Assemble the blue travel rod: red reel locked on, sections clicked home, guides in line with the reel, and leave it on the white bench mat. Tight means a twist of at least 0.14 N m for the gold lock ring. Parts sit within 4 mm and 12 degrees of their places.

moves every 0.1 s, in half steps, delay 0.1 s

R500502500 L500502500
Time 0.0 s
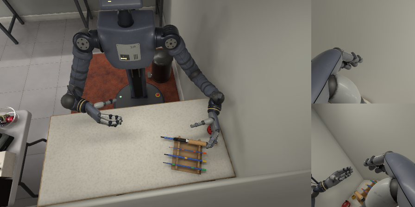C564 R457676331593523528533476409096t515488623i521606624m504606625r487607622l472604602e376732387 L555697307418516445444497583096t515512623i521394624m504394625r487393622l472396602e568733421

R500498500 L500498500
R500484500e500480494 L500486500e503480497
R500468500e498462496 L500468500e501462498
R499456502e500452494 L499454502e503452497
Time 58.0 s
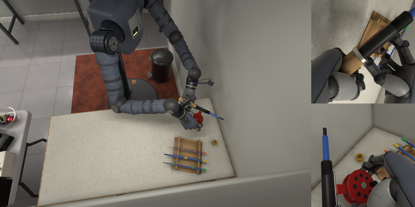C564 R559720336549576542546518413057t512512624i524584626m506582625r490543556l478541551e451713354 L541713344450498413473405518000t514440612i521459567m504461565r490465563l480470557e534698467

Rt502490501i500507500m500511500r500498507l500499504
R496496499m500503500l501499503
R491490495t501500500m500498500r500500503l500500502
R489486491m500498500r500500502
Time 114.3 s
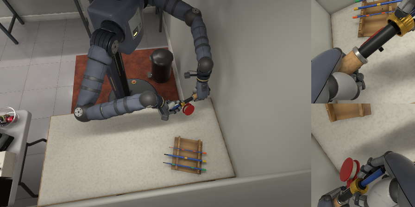C564 R533695348585524546486596475026t515531624i524571625m506573625r490540565l478539559e419683330 L555713368476595518465474590000t514439612i521459567m504461566r489465563l480470557e552655460

Rr500500497
Rr500500497l501501498
Rr500500497l500500498
Rr500500497l500500498
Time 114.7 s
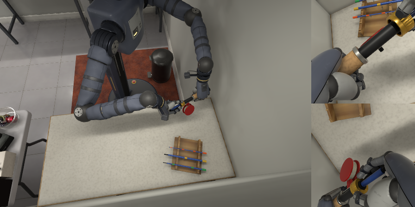C564 R533695348586524546486596475024t515532624i524570625m506572625r490540561l479540555e419683330 L555713368476595518465474590000t514439612i521459567m504461566r489465563l480470557e552655461

R502504501516502509500r500501497l500500498
R503504500537502522500
R504504498550502528500r500501498l500501498
R504504498553502531500
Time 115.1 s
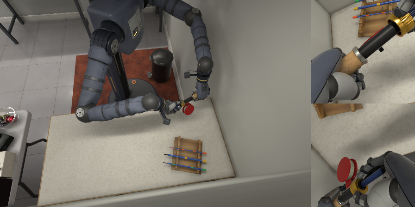C564 R533695347583525550474596496024t515532624i524570625m506572625r490541558l478540553e423682328 L555713368476595519465474590000t514439612i521459567m504461566r489465563l480470557e552655461

R503504500555502532500
R502504501556502530500r500501499l500501499
R502504501554502529500
R502504501554502529500
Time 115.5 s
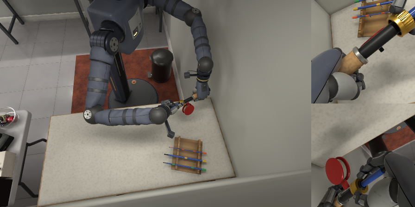C564 R533695347579522557454583532024t515532624i524570625m506571625r490542557l478542551e432684328 L555713368476595519466474590000t514439612i521459567m504461566r489465563l480470557e552655461

R503504503553502531500r499501499
R503504503553502531500
R503504503554502529500
R503504503554502529500e538524515
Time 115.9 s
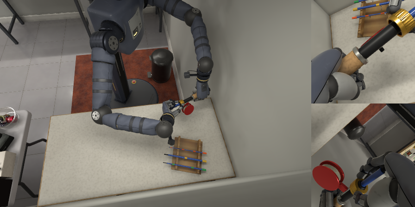C564 R533696347576516563439552560024t515532624i524570625m506571625r489543556l478542551e440688329 L555713368477595518466474590000t514439612i521459567m504461565r489465563l480470557e552655461

R502502504554502529500
R502502504554502529500
R502504504554502529500
R502502504554502529500
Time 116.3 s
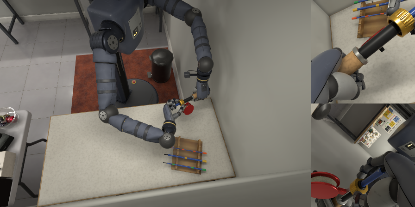C564 R533696347574507566433512574024t516532624i525570625m506571625r489543556l478542551e445693332 L555713368476595518467474591000t514439612i521459567m504461565r489465563l480470557e552655461

R502502504554502529500 L497500497500498500500
R502502504554502529500
R502502504554502529500
R502502504554502529500
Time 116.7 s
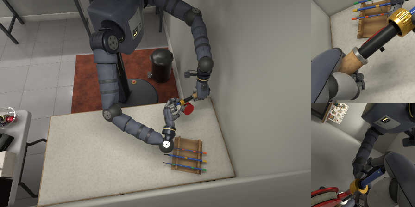C564 R533696347575498566437469571024t516532624i525570625m506570625r489543556l478542551e447697336 L555713368476595518467475591000t514439612i521459567m504461565r489465563l480470557e552656461

R502502504554502529500
R502500504554504529500
R502500504554504529500 L498502499
R502500504553502528500
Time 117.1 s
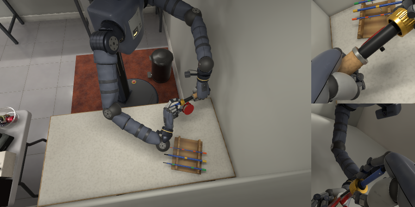C564 R533696348578489561452427549024t516532624i524570625m506570625r489543556l478542551e444703341 L555713368475595517467475591000t514439612i521459567m504461565r489465563l480470557e552656461

R500500503553502528500
R500500503554502529500
R500500503554504529500
R500498503553504528500
